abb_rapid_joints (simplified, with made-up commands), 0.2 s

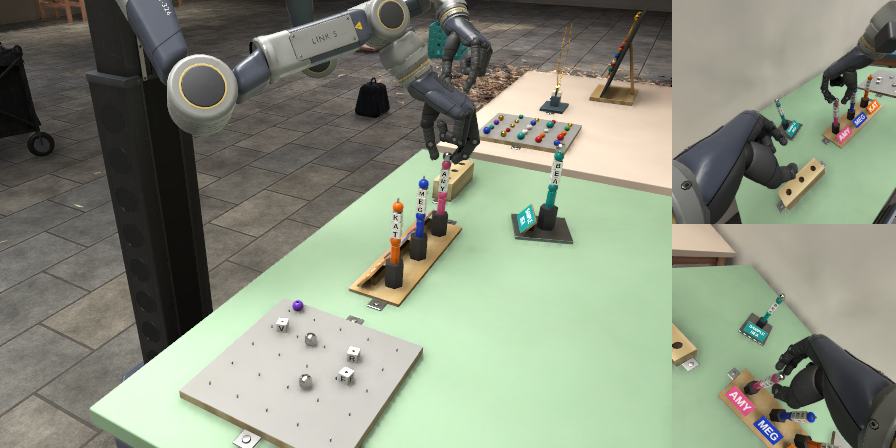R joints -1 40 -56 79 9 -74 42, 520 75 147, 0 0 -100, 96 28 0, 20, tips 15 29 125, 24 64 126, 6 64 125, -10 40 66, -22 39 60. L joints 68 24 -35 95 62 -92 -30, 451 303 204, 1 -41 -91, -93 33 -15, 18, tips 15 -23 124, 15 -71 126, 6 -43 74, -10 -40 66, -21 -39 59. Torso joints 704. Base. Camera 824 -792 487, -45 76 -47, 86 51 0
T_ROB_R: MoveAbsJ [-1.2,40.4,-56.2,79.0,8.7,-73.9,42.4], v10, fine, tool0;
T_ROB_R: g_MoveTo 20.3;
T_ROB_R: Set_thumb [14.9,29.0,124.7];
T_ROB_R: Set_index [23.8,64.1,125.8];
T_ROB_R: Set_middle [6.1,64.5,125.5];
T_ROB_R: Set_ring [-9.9,39.8,65.7];
T_ROB_R: Set_little [-21.7,38.7,59.7];
T_ROB_L: MoveAbsJ [67.5,24.0,-35.2,94.7,61.9,-91.8,-30.4], v10, fine, tool0;
T_ROB_L: g_MoveTo 18.5;
T_ROB_L: Set_thumb [15.2,-23.4,124.2];
T_ROB_L: Set_index [15.3,-70.5,125.6];
T_ROB_L: Set_middle [6.3,-43.2,74.1];
T_ROB_L: Set_ring [-9.8,-40.0,66.2];
T_ROB_L: Set_little [-21.1,-38.8,59.5];
Set_torso [704.1];
Set_base [0.0,0.0,0.0];

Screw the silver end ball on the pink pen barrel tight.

T_ROB_R: MoveAbsJ [-1.1,40.3,-56.2,79.1,8.7,-74.0,42.3], v10, fine, tool0;
T_ROB_R: g_MoveTo 19.0;
T_ROB_R: Set_thumb [15.0,30.5,124.7];
T_ROB_R: Set_index [23.8,62.6,125.8];
T_ROB_R: Set_middle [6.1,63.4,125.5];
T_ROB_R: Set_ring [-10.0,40.2,65.5];
T_ROB_R: Set_little [-21.5,38.6,59.7];
T_ROB_L: g_MoveTo 18.1;
T_ROB_L: Set_thumb [15.1,-23.0,124.1];
T_ROB_L: Set_index [14.9,-69.9,124.8];
T_ROB_L: Set_middle [6.3,-43.3,74.3];
T_ROB_L: Set_ring [-9.9,-40.0,65.9];
T_ROB_L: Set_little [-20.8,-38.8,59.5];
Set_base [0.1,0.0,0.0];
